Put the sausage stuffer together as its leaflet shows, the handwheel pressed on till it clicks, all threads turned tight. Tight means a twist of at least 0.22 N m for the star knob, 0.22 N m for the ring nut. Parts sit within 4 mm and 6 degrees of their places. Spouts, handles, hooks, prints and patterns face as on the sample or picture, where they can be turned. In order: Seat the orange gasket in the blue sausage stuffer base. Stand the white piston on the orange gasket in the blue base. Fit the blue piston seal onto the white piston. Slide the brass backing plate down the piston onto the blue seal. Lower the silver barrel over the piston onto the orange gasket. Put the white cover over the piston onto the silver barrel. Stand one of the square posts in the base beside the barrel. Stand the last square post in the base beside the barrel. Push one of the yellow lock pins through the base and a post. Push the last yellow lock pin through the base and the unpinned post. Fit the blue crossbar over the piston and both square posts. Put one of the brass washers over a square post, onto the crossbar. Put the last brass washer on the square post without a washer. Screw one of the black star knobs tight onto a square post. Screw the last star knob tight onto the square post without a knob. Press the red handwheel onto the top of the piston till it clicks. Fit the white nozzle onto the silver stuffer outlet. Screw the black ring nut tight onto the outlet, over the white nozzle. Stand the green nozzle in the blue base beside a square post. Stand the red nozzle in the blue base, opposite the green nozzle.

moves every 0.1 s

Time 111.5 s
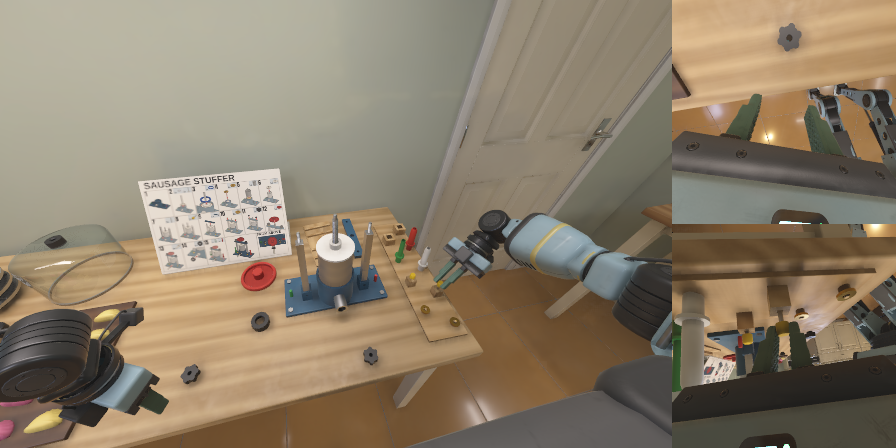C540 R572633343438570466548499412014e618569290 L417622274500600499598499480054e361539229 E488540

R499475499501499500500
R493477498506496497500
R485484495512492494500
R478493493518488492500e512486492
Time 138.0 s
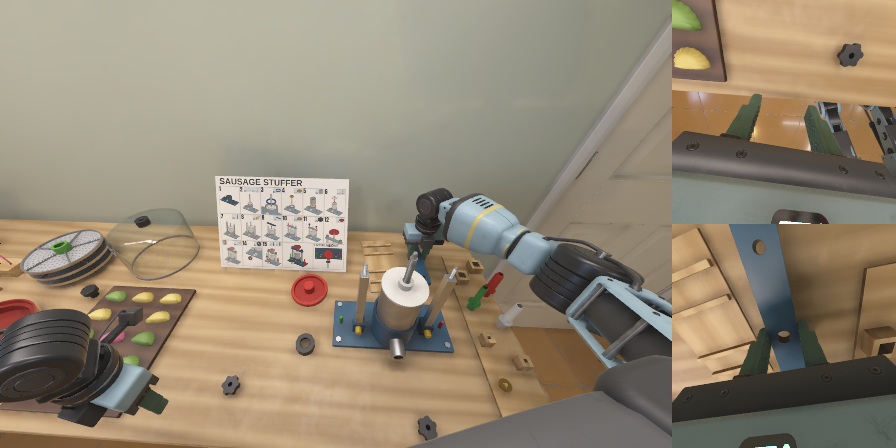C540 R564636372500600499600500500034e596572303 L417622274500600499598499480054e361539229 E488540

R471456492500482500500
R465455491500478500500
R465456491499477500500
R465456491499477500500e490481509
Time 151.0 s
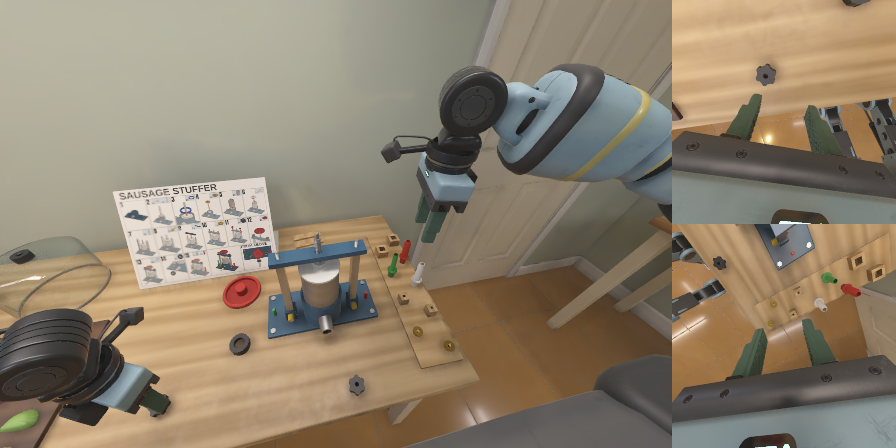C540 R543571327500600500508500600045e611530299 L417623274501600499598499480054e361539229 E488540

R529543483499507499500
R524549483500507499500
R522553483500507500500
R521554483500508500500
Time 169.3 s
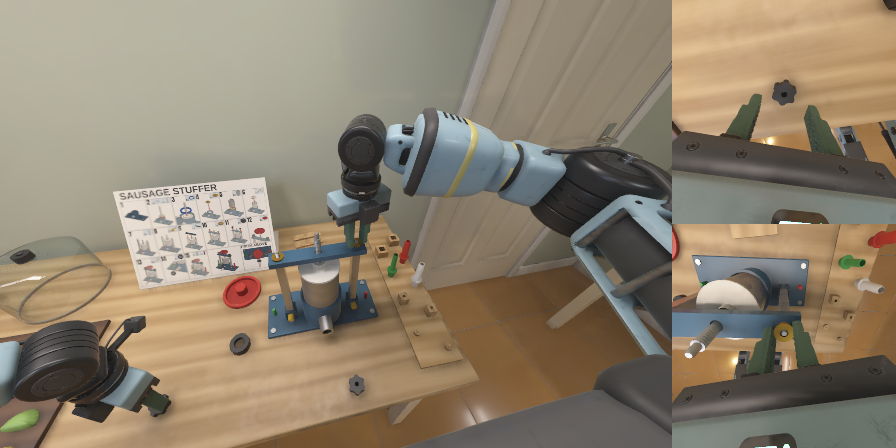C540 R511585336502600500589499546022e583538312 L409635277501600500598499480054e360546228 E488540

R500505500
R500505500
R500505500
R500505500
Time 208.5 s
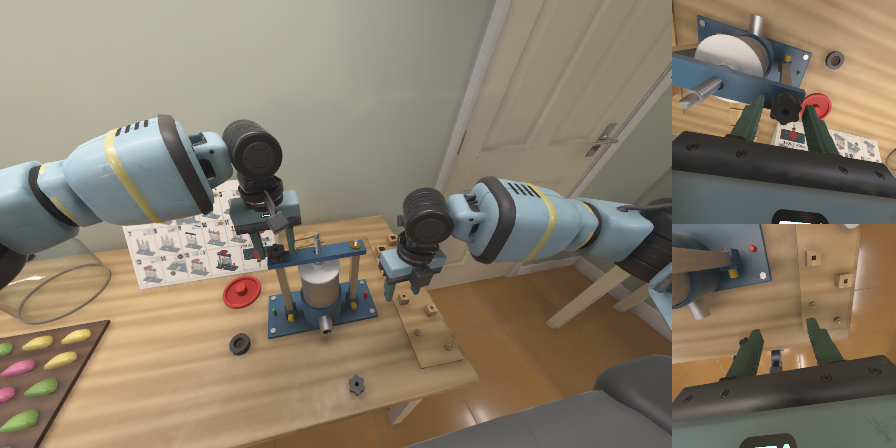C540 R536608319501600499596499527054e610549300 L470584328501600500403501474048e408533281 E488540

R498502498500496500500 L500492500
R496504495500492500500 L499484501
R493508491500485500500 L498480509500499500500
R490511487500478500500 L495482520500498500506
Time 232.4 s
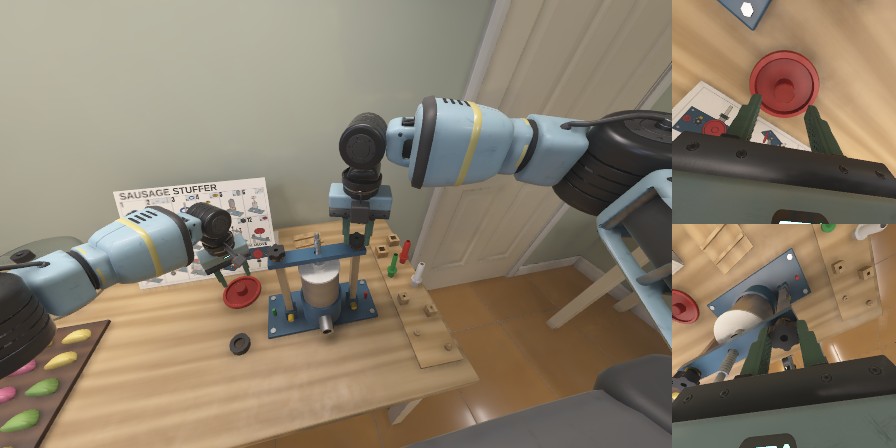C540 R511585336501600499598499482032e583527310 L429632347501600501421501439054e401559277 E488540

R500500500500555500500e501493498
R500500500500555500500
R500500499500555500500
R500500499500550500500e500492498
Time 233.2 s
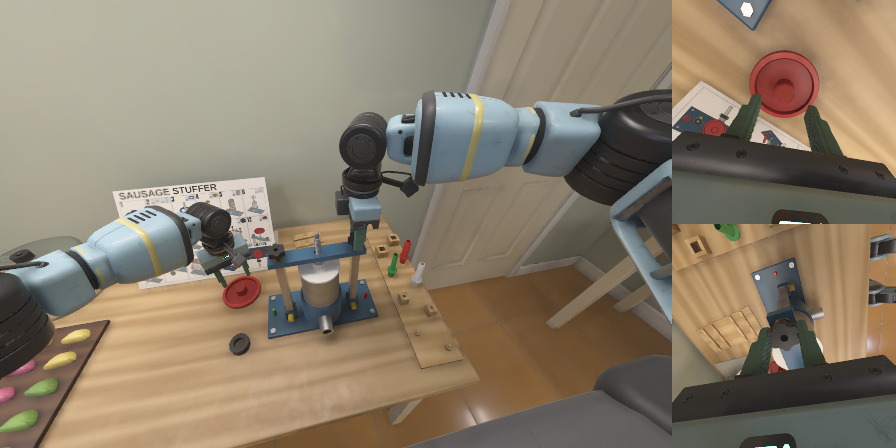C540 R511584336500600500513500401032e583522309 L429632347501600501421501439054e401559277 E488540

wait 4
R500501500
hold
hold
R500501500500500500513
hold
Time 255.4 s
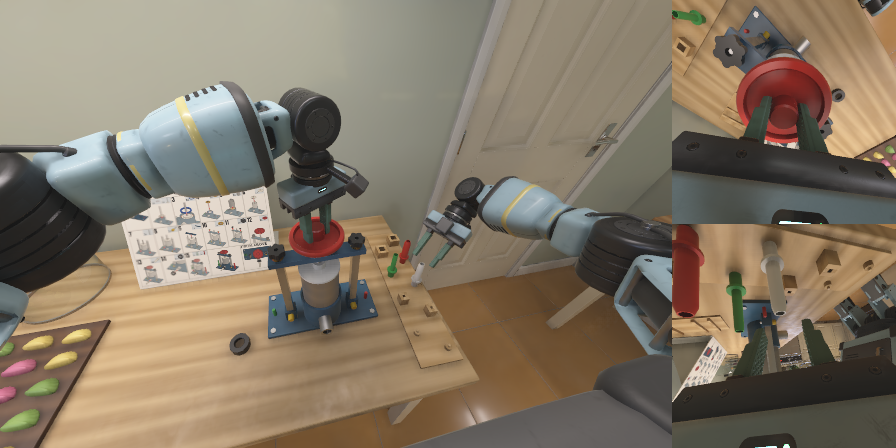C540 R559617351444570456561500421044e605558303 L491575331500600500426501433031e428529286 E488540

L500508500
L500510500
L500511500
L500512500
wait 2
L500513500
L500514500
L500515500
L500516501
hold
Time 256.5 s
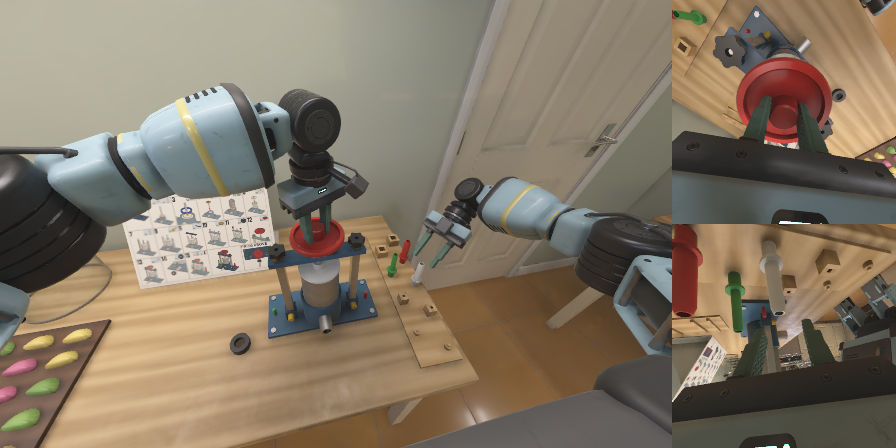C540 R559617351444570456562500421044e604558303 L491575332501600501425501433032e428529286 E488540

L500516500
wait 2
L500518501
L500519501
hold
L500519500
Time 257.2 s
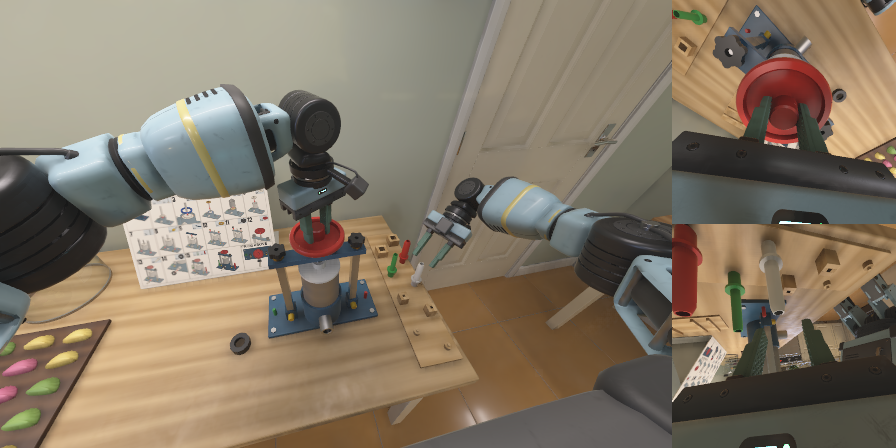C540 R559617351444570456562500421044e604558303 L491575332501600502426502433031e428529287 E488540

hold
hold
L500520501
L500521501
hold
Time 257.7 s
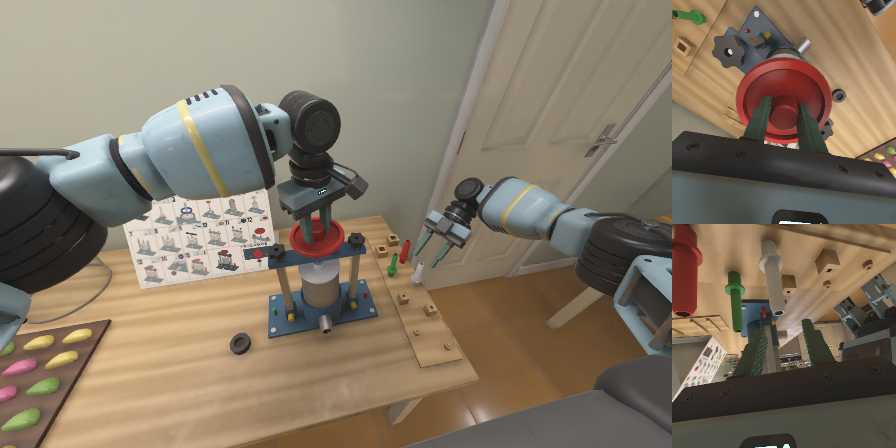C540 R559617352444570456562500421044e604558303 L491575332501600501426501433032e428530287 E488540

hold
L500518500
L500514500
L500509500
L500505500501501500500
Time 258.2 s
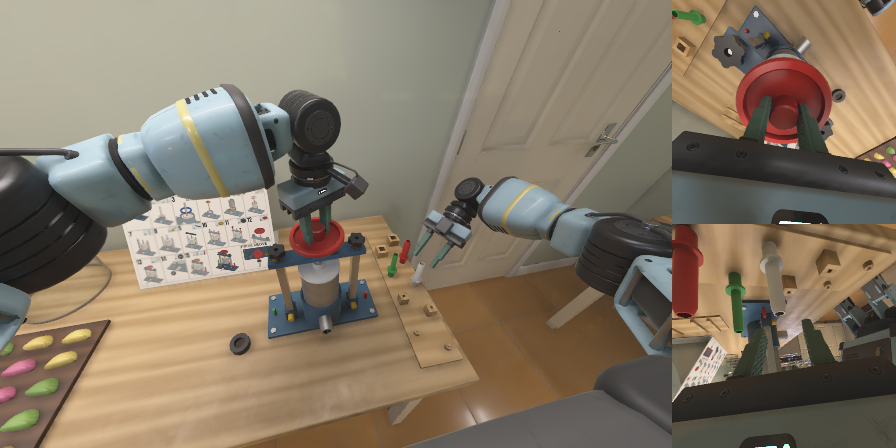C540 R559617351444570456562500421044e605558303 L491575331501600501426501433032e428529286 E488540

L500501500
L500498500
L500497500501500500500
hold
hold
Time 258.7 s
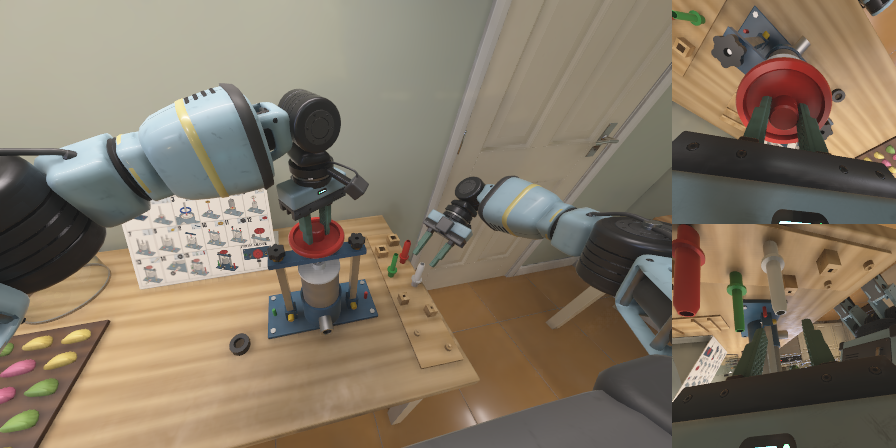C540 R559617351444570456562500421044e605558302 L491575331500600501425501434032e428529286 E488540

L500499500500500500500
hold
L500499499
hold
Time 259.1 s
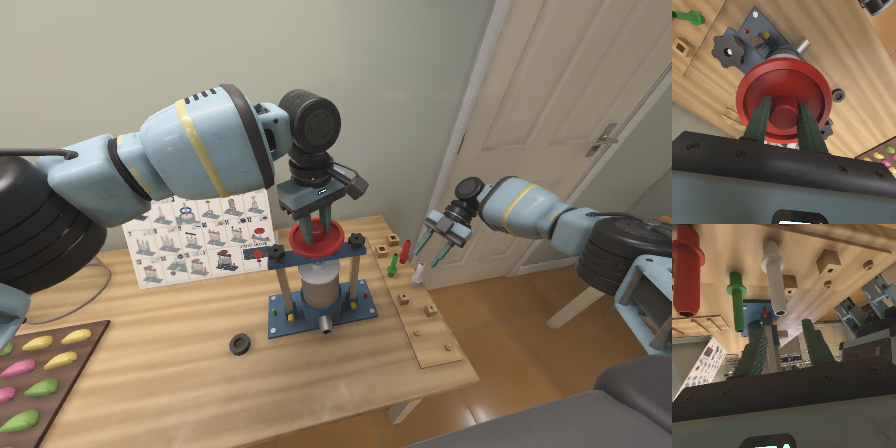C540 R559617351444570456562500421044e605558302 L491575331500600501425501434032e428529286 E488540

hold
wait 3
L500499500500500500516
L500500500
hold
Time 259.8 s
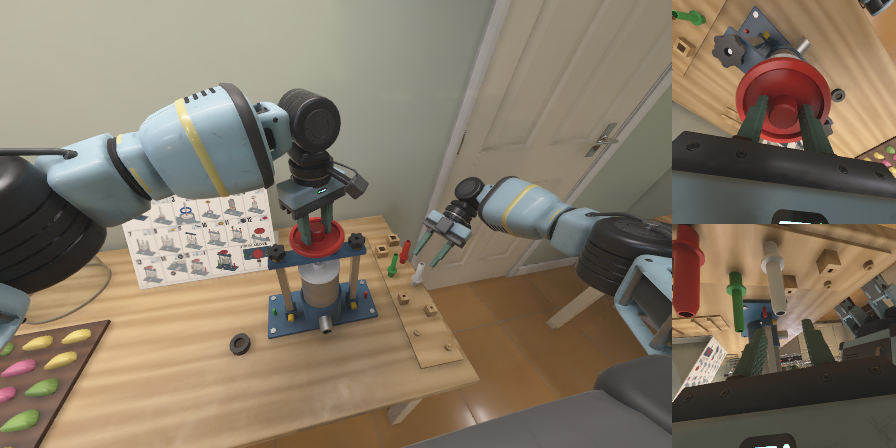C540 R559617351444570456562500421044e605558303 L491575331501600501425501433047e428529286 E488540

hold
hold
hold
hold
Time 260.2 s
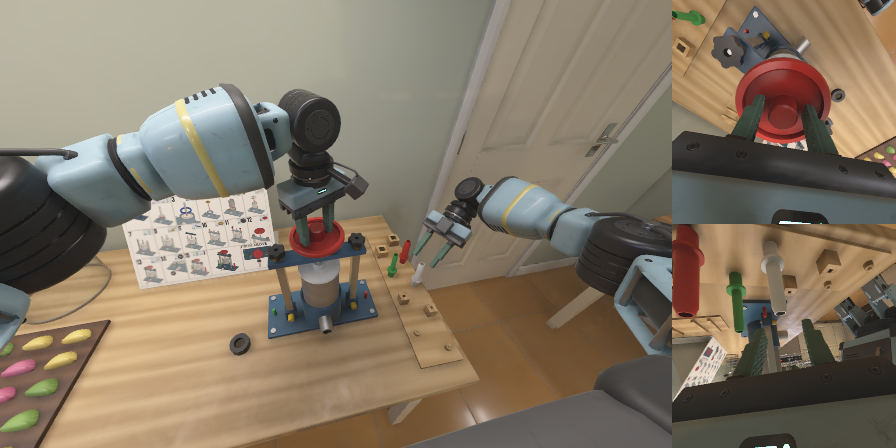C540 R559617351444570456562500421044e605558303 L491575331500600501425501434048e428529286 E488540

R500505500 L500492500501500500500
R500512499 L499484501
R499519499 L494478502
R500523499 L486477503500499501517
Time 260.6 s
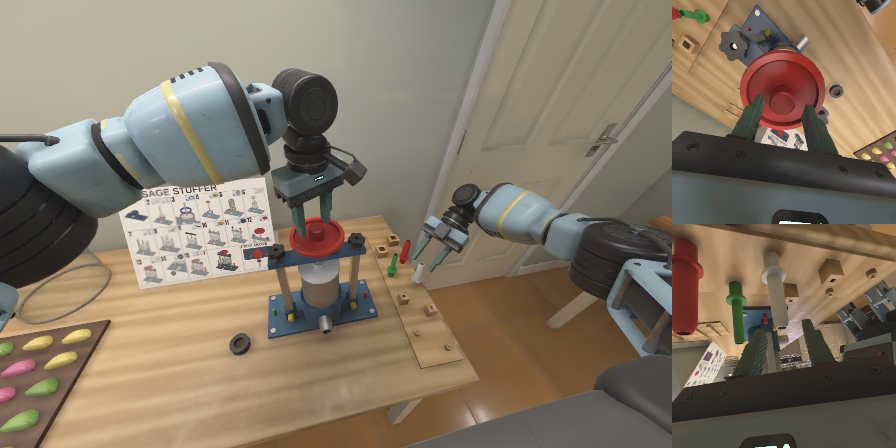C540 R559623351444570456562500421044e603561303 L489568331500600502425501434048e428527285 E488540

R500523499 L469483507501498502500
R500521500 L453493511502497502500e471495493
R499517501 L444499513502496503500e467496491
R499511500 L442500511501496503500
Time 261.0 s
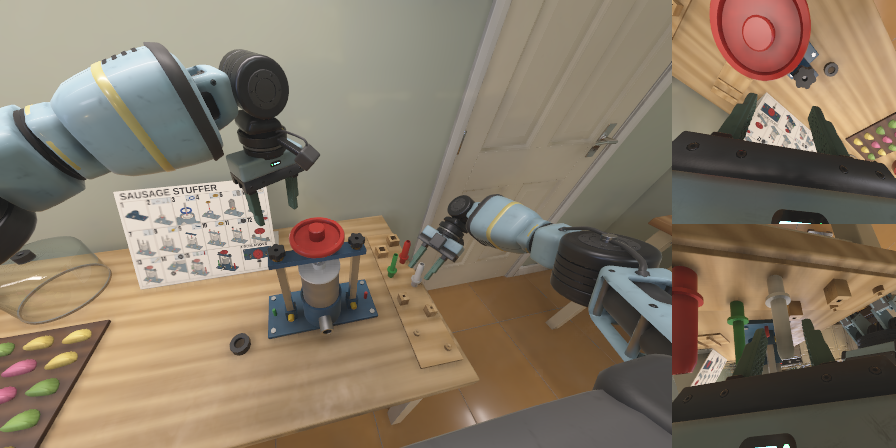C540 R559632351444570456562500421044e599565304 L469565336496600504429500430065e417524282 E488540

L442501507501496503500
R501501500 L442500503502496503500
L442500498502496503500e463499482
L441500494501496503500
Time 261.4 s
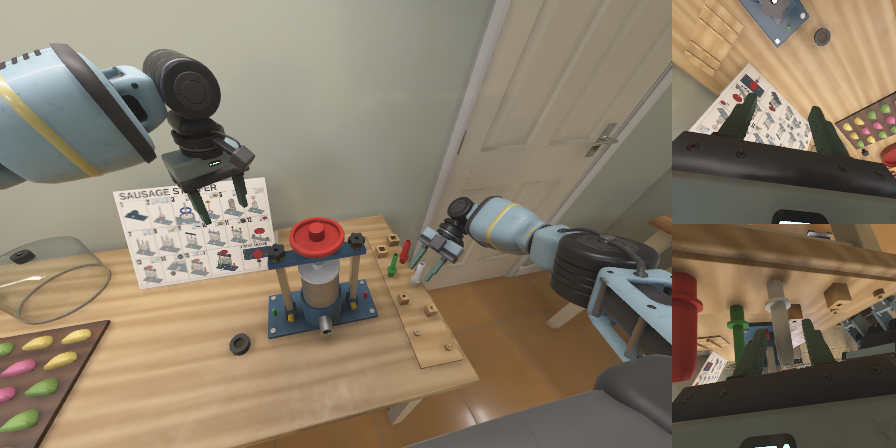C540 R559632351444570456561500421044e599566303 L443565337492599506433499426065e401525276 E488540

L443501490501496503500
L444504488502496503500
L448511486502496503500
L452517485501496503500e470507475
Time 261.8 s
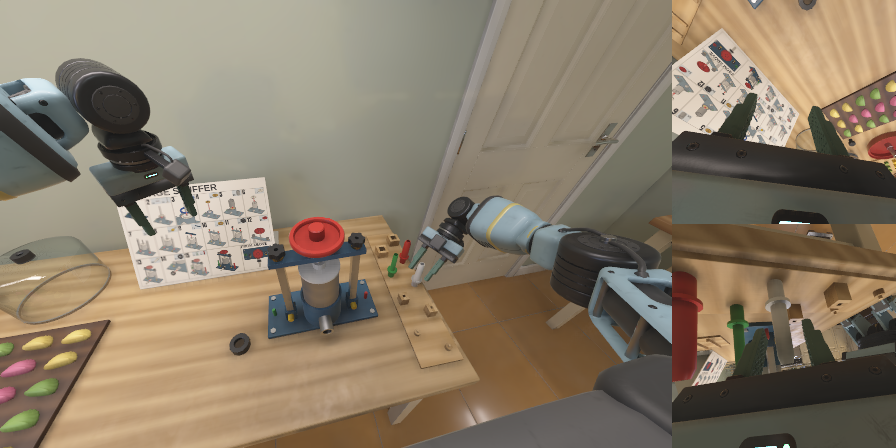C540 R559632351444570456561500421044e599566304 L419568331487599508438499422065e385527265 E488540

L456524483501496503500
L460529482502496504500
L464538480501496503500
L468541479501496503500
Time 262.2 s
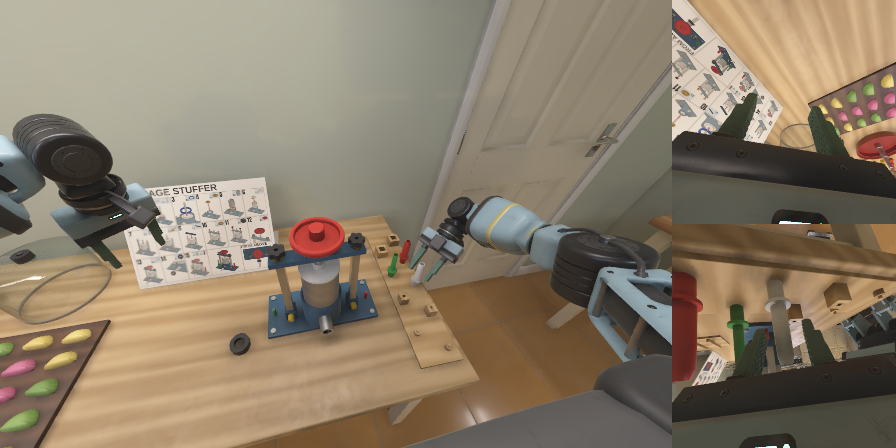C540 R559632351444570456561500421044e599566304 L402582323482598509443498418065e374533253 E488540

L469544478501496503500
L470545478502496503500e482516472
L471542479502496503500
L475537482501497502500
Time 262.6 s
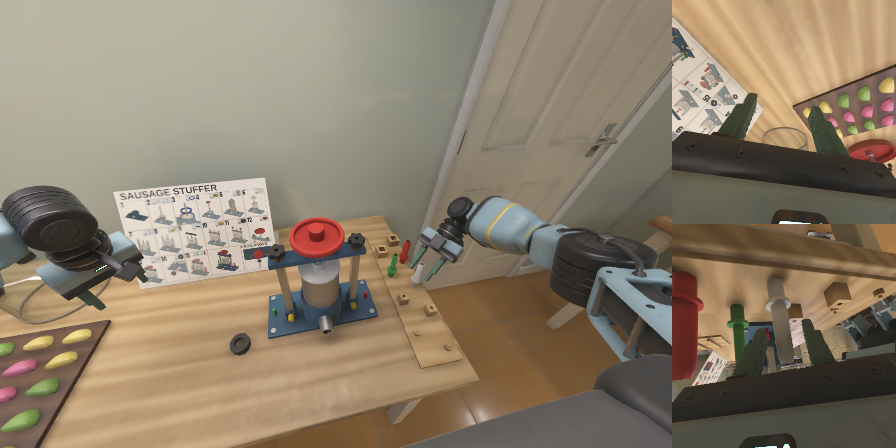C540 R559632351444570456561500421044e599566304 L390601314477597511448497415065e366541242 E488540

L482528487500498502500
L489517492
L495507496
L499502498501500500500
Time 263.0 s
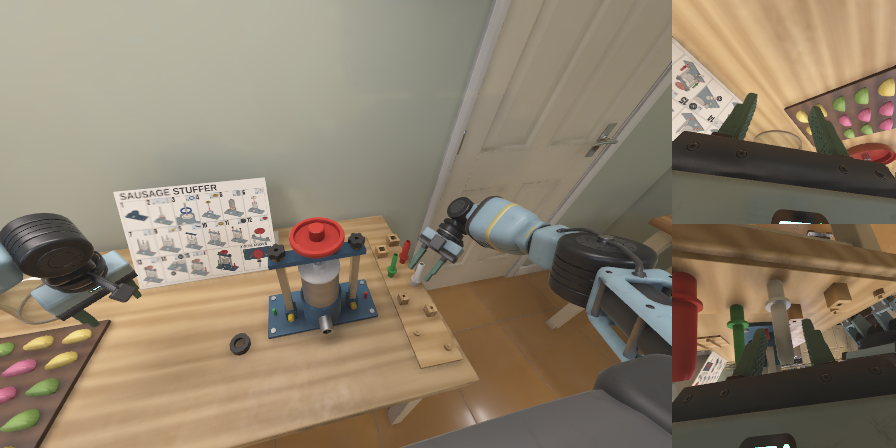C540 R559632351444570456561500421044e599566304 L385608311476596511449497414065e363545237 E488540

hold
hold
R499500500500500499460
R499500500500500499460
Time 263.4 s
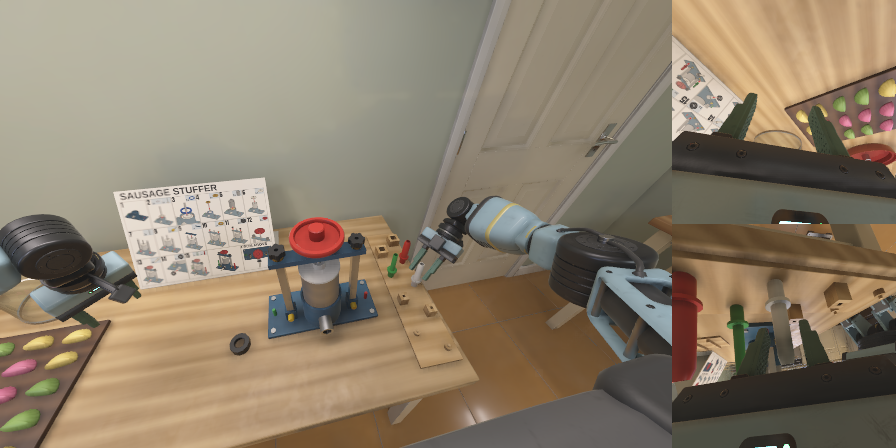C540 R559632351444570456562499421030e599566304 L385607311476596511449497414065e363545236 E488540

R500500500500500500463
hold
hold
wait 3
R500495500
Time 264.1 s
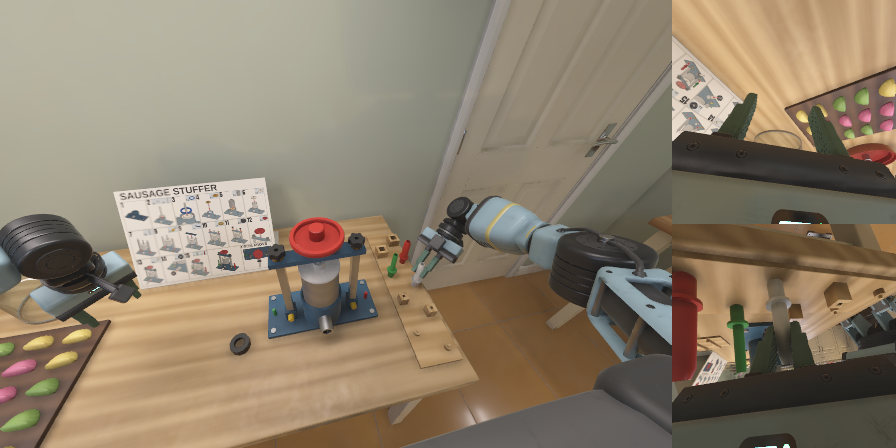C540 R559632351444570456561499421017e599566304 L385607311476596511449497414065e363545236 E488540

R500488500
R500481500
R500477500
R500476500
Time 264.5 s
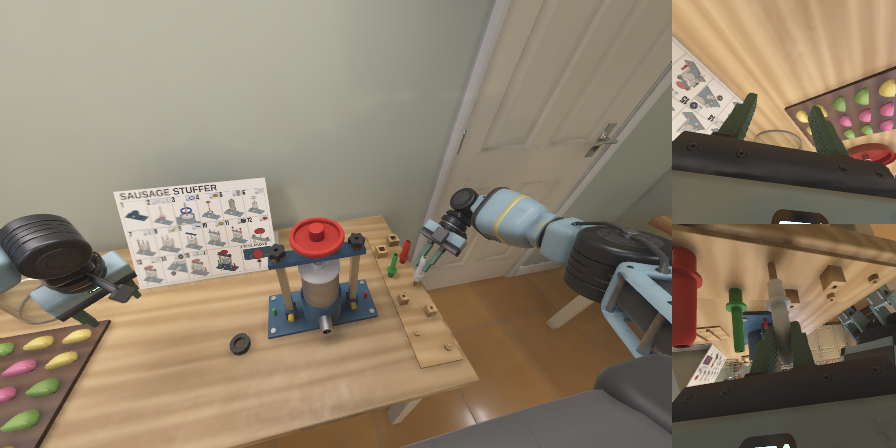C540 R559624351444570456562499421017e602563303 L385607311476596511449497414065e363545237 E488540

R501476500
R500485500
hold
hold
hold
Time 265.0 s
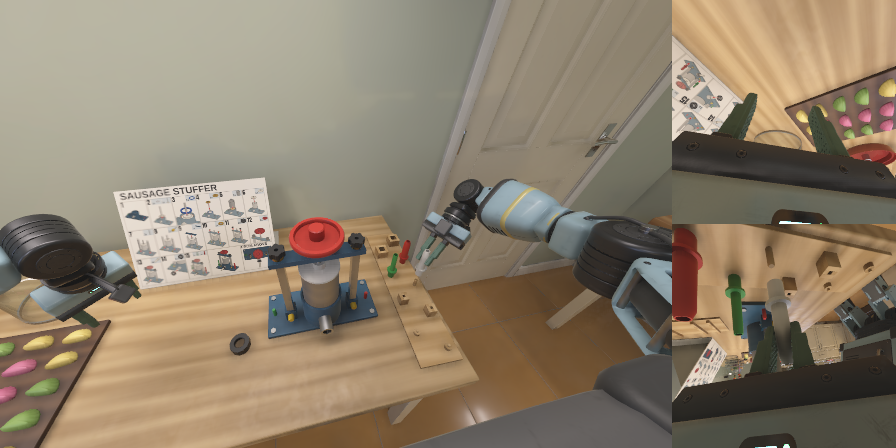C540 R559619351444570456561499421017e605560302 L385607311476596511449497414065e363545236 E488540

R500500500 B498498500
B493494500
B485487500
B477481500
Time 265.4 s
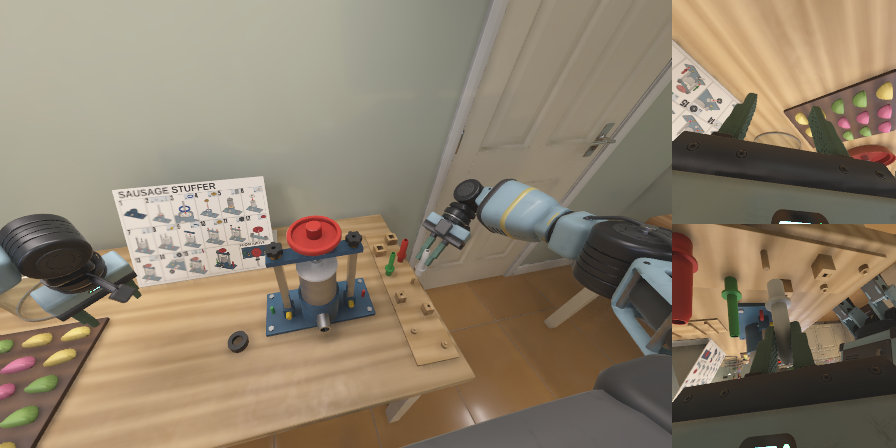C540 R559619351444570456562499421017e605560302 L386608311476596511449497414065e364545236 E488540

B471475500
B466471499
B462468499
B460466500
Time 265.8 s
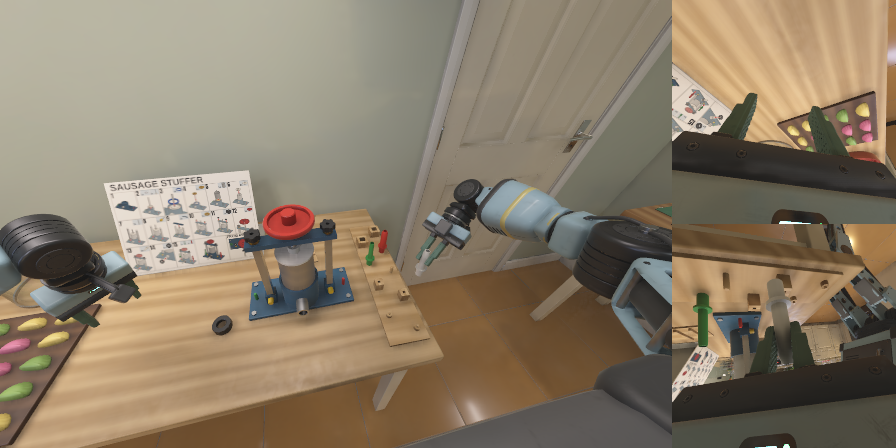C540 R559619351444570456561499421017e605560302 L385608311476596511449497414065e363545236 E488540

B461466500
B462467500
B465470500
B470474500
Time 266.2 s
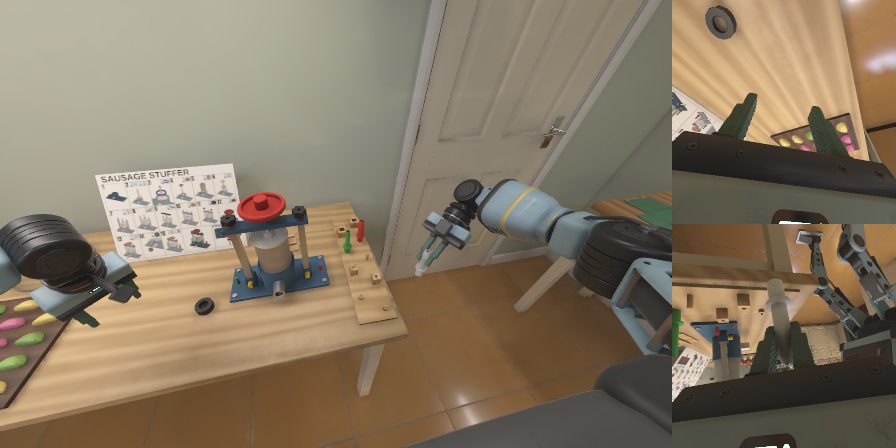C540 R559619351444570456561499421017e604560303 L385607311476596511449497414065e363545237 E488540

B475479499
B482485499
B490491500
hold
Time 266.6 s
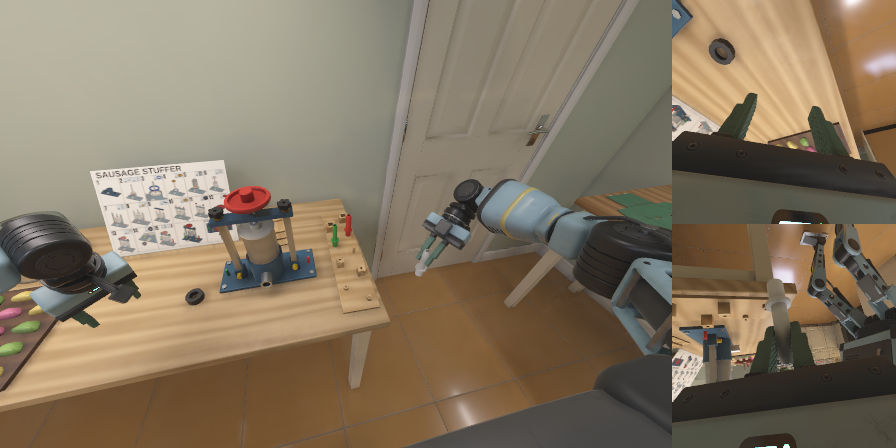C540 R559619351444570456561500421017e604560303 L385607311476596512449497414065e363545237 E488540

hold
hold
L500500500
hold
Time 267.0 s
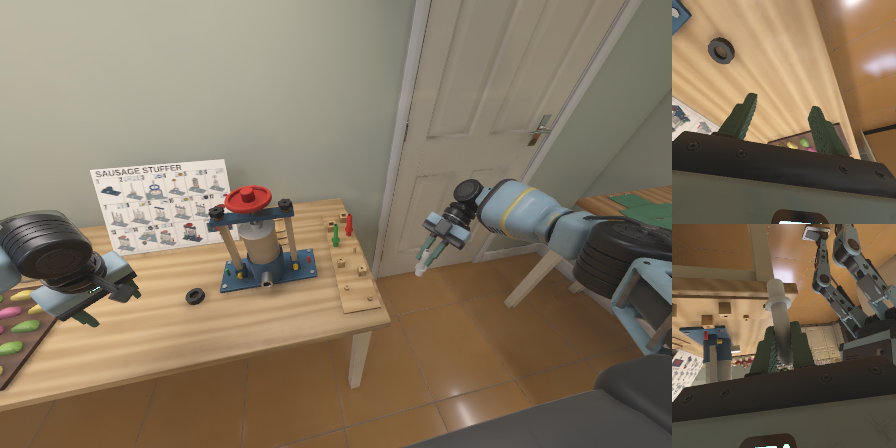C540 R559619351444570456562499421017e605560302 L385607311476596511449497414065e363545236 E488540

hold
hold
hold
hold
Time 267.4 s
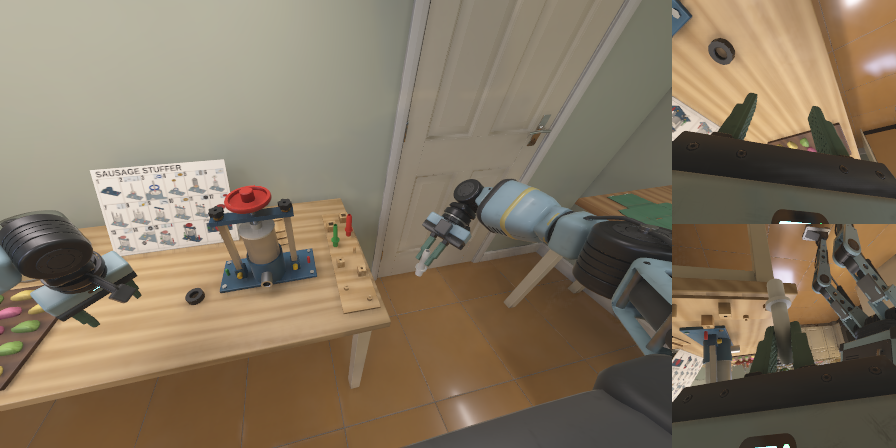C540 R559619351444570456561499421017e605560302 L385607311476596511449497414065e363545237 E488540

R495501495503499500500
R488503490506498499500
R479506484511497499500
R472508478515496499500
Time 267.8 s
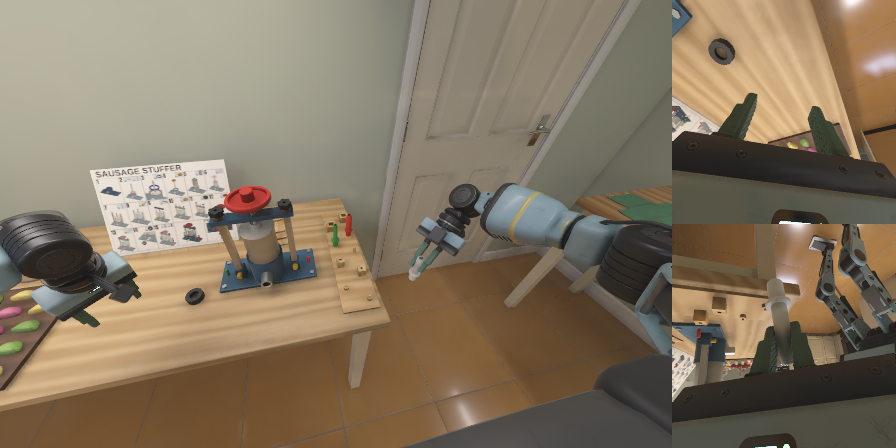C540 R552621346447576463565508424017e610559299 L385607311476596511449497414065e363545237 E488540

R466509473517495499500
R461509470520494498500
R456509469522493498500e511494492
R452508470522493498500e501495500
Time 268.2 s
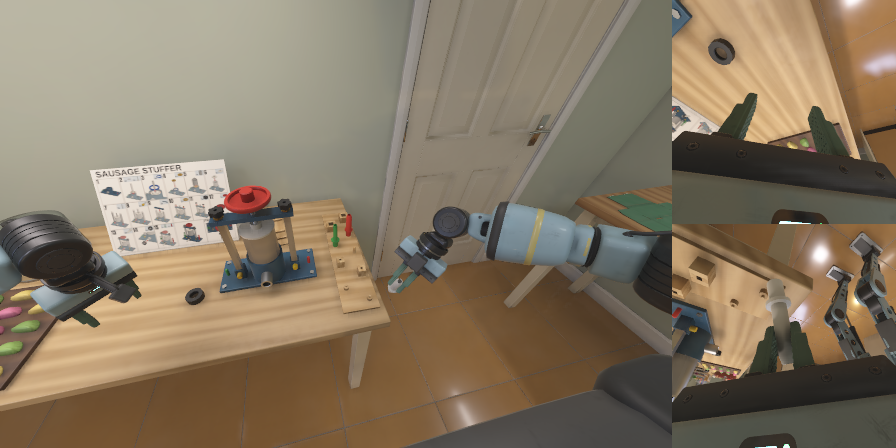C540 R535625333452586483572528436017e618557293 L385607311476596511449497414065e363545237 E488540

R449508474522493499500e492498507
R447507478523493499500
R445506481523493498500
R444505484523493498500
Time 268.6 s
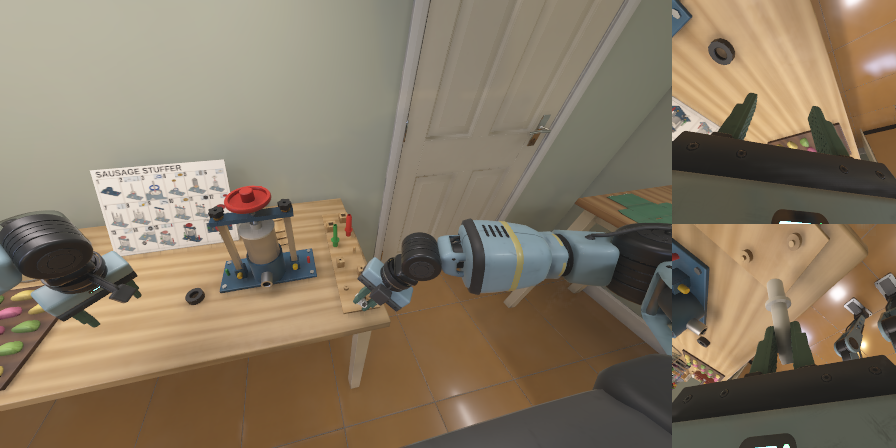C540 R512628323455589508578544457017e611558299 L385608311476596511449497414065e363545237 E488540

R443505487523493498500
R443506491524494498500e450521520
R443507495524494498500e445523517
R442509499524493498500e441524513
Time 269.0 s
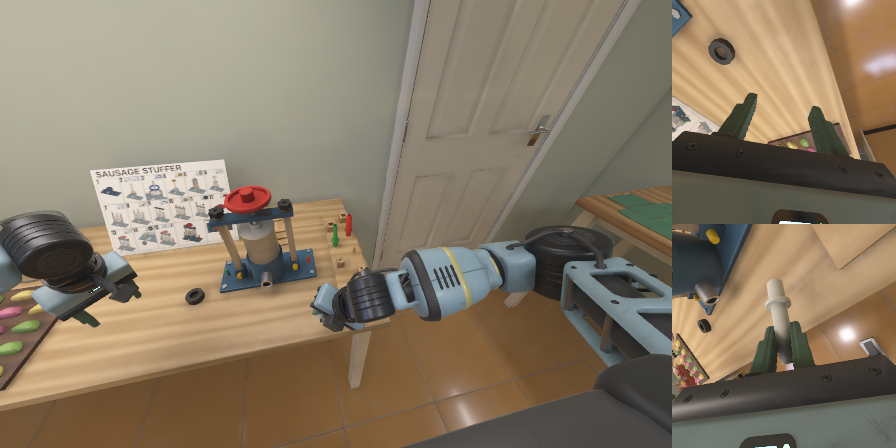C540 R487631319455582534583553482017e589566308 L385608311476596511449497414065e363545237 E488540

R442511504523493498500e440523507
R441511508524494498500e439522501
R444512510523494498500e441519497
R447513511522494498500e445517493
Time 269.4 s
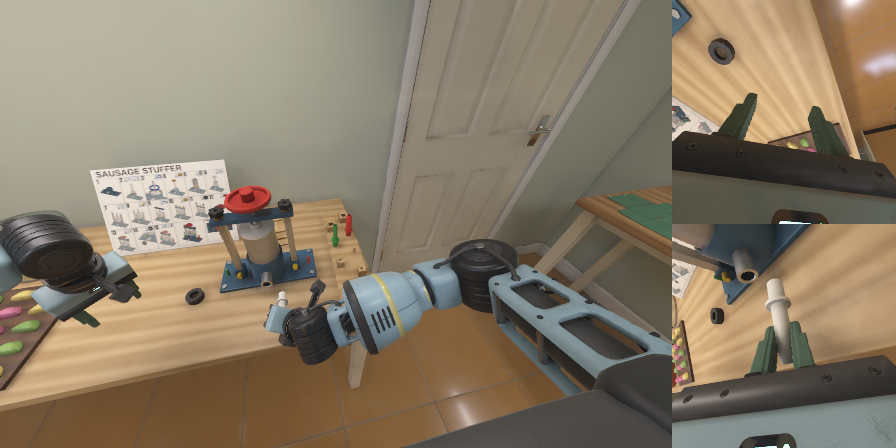C540 R461636322452568555585552509017e563575309 L385608311476596511449497414065e363545237 E488540

R460509513517495498500e459512492
R478504515509498499500e478504495
R493503513
hold
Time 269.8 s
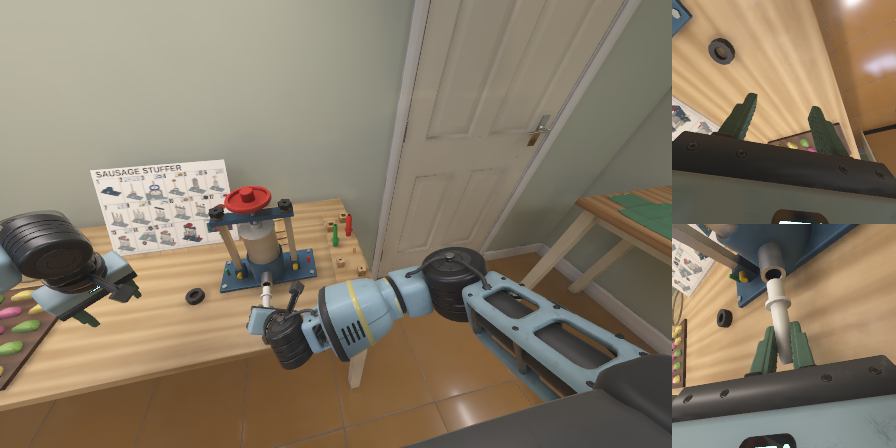C540 R452638327451562562585550517017e551578306 L385607311476596511449497414065e363545237 E488540

hold
R501500501
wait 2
R500500501
R499500503
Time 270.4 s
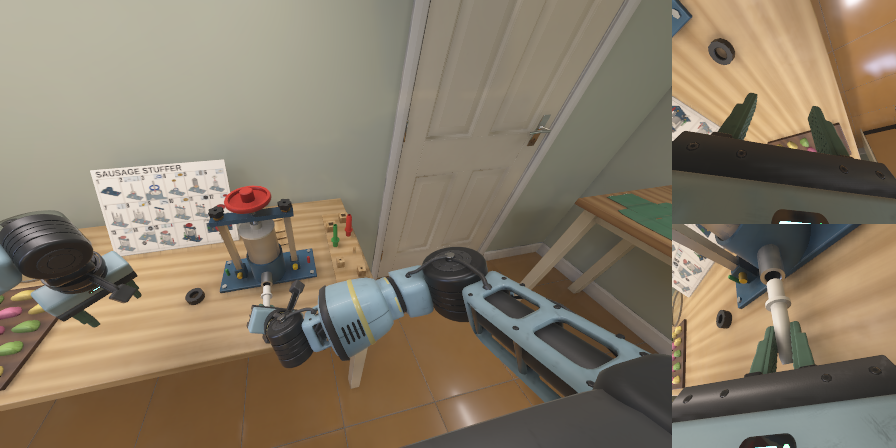C540 R452638328451562561585550517017e551578307 L385608311476596511449497414065e363545237 E488540

R499500504
R499500505501499500500
R499500505
R499500505500500500500
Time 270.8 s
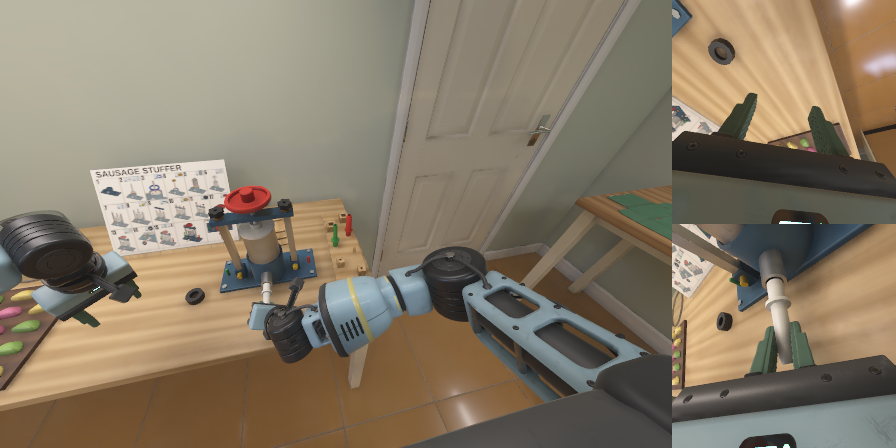C540 R452638330451561562585550518017e551578307 L385608311476596511449497414065e363545237 E488540

R499500505
R499500505
R499500505
R499500505
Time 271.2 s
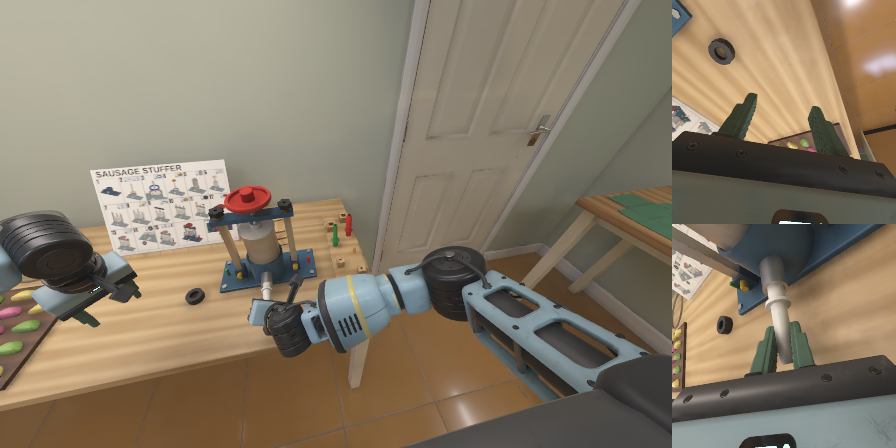C540 R451638332451562562585550518017e551578307 L385608311476596511449497414065e363545237 E488540

R499500505
R499500506
R499500506
R499500505
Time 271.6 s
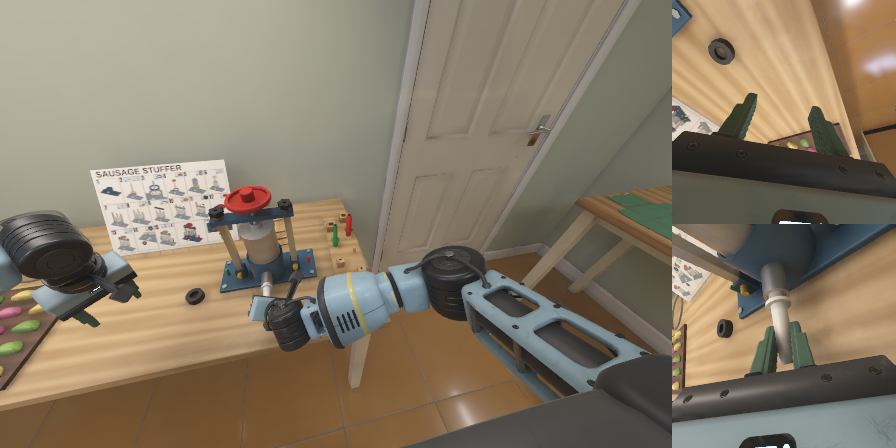C540 R451638334451562562585550518017e550578307 L385608311476596511449497414065e363545237 E488540

R499500505e498496502
R499500506
R499500506
R499500505
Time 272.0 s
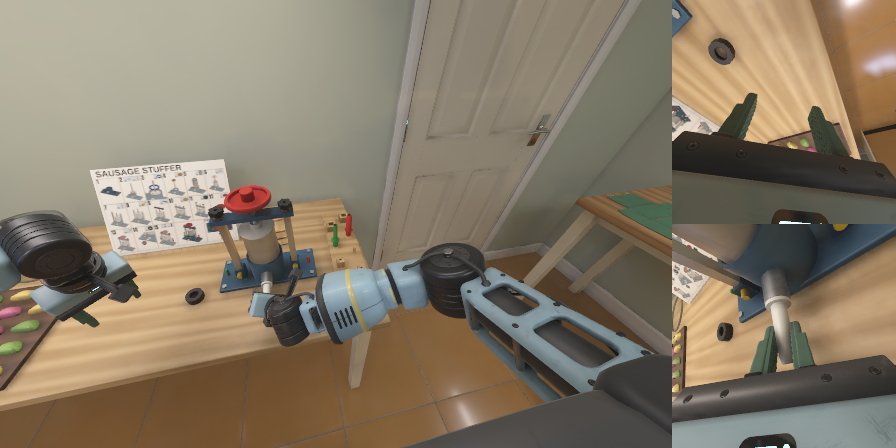C540 R450638336451562561585550518017e549576307 L385607311476596511449497414065e363545237 E488540

R499500505
R499500508
R499500509
R500501501500500500500
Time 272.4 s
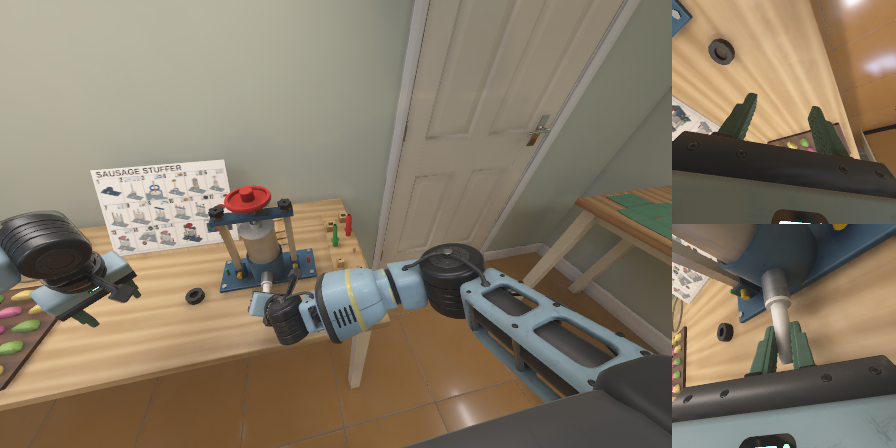C540 R450638337451562561585550517017e549577307 L385607311476596512449498414065e363545237 E488540

R500500501
hold
hold
hold
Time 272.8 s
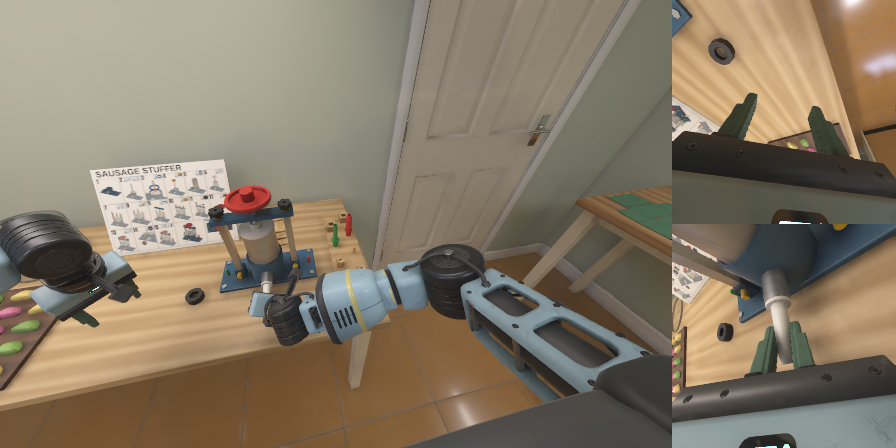C540 R450638336451562561585550517017e550577307 L385607311476596511449497414065e363545237 E488540

hold
R500500501501500500516
hold
hold
hold
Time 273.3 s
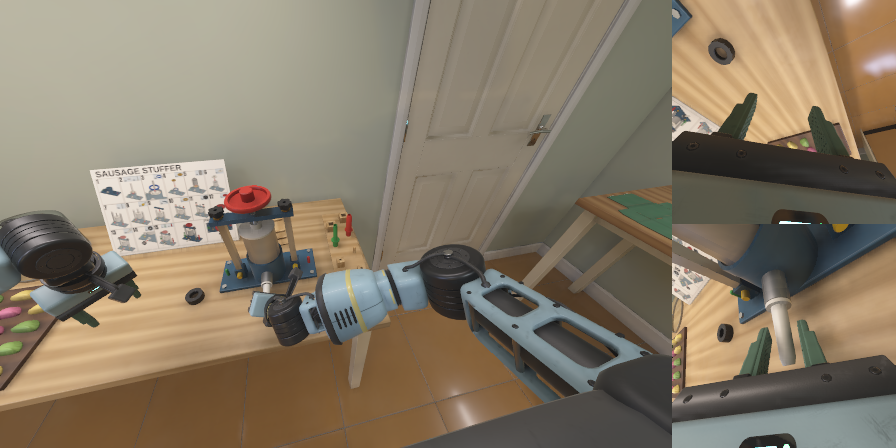C540 R450638336451561562585550518033e550577307 L385607311476596511449497414065e363545237 E488540

hold
R500500500
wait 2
R504496496 L502506507501498501500
R508491491 L504513515502496503500
R516487489 L508521525502493505500
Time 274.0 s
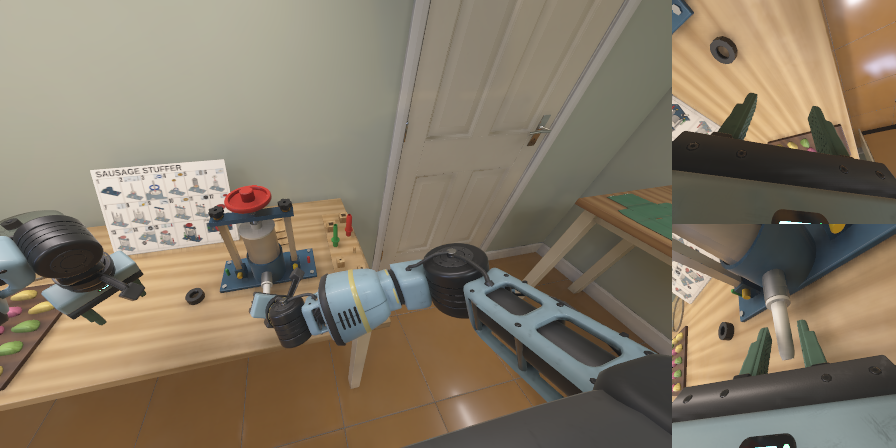C540 R452636335451561562585550518033e552576307 L386610314474596512452498412065e365546240 E488540

R525485490500499499511e524488507 L510528533503491507500
R538488497500498497500e534484508 L512533538504489508500
R548491505501498496500e543483507 L511533539505489508500
R554495509501498496500e549484503 L511532537505490508500
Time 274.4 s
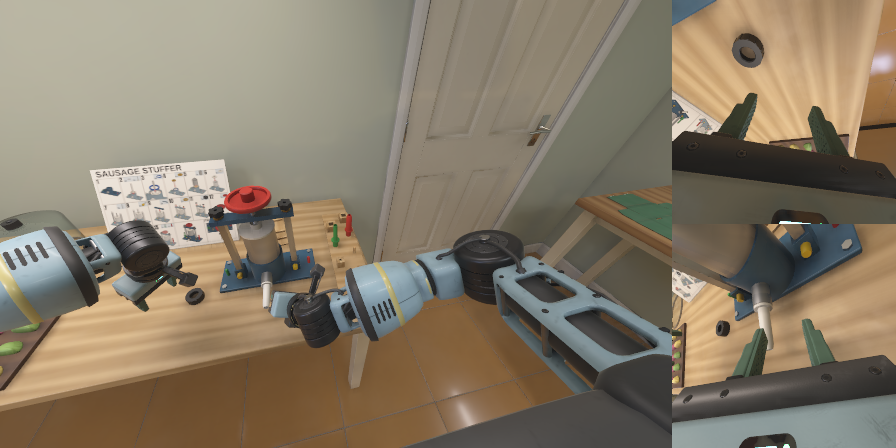C540 R468631333452563561586547520044e566571310 L391623329462592511466498406065e376553257 E488540

R556494511501497496500e551482500 L511530535505490508500
R557495512501497495500e551481496 L509523528504492506500
R557496512501498495500e550481491 L506517519502495504500
R556494512501498495500e549480487 L502507510502497502500
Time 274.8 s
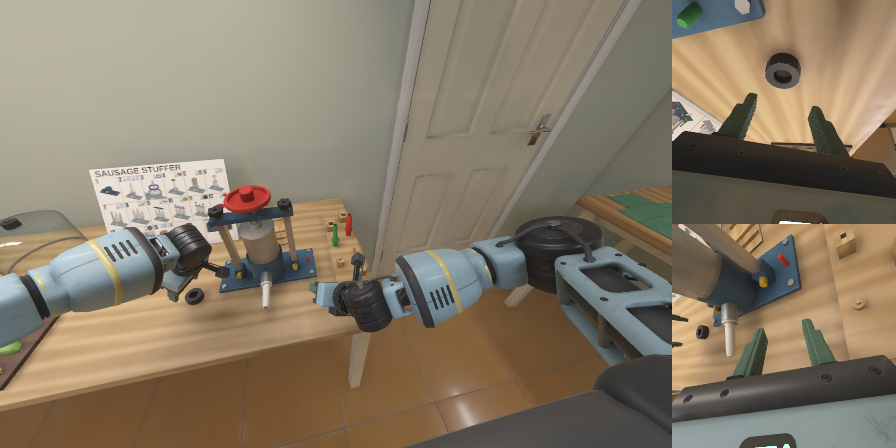C540 R492628338454565561588540524044e589562309 L394634341453587510478500402065e390560269 E488540

R556495512501497495500e548480484 L501502503501499501500
R557496512501497495500e546481481 L499501499
R557495512501498495500e544481478
R557495512501498495500e541481475
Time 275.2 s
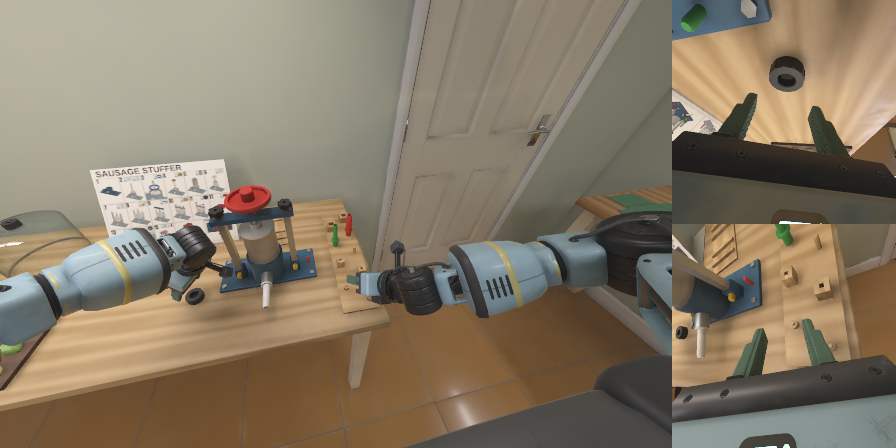C540 R517626343456567560590533528044e609554300 L395635342452587511479500402065e391560270 E488540

R556495512501497495500e538482473
R552495511501498496500e533484473
R547496510501498496500e527490474
R533496508e519496480
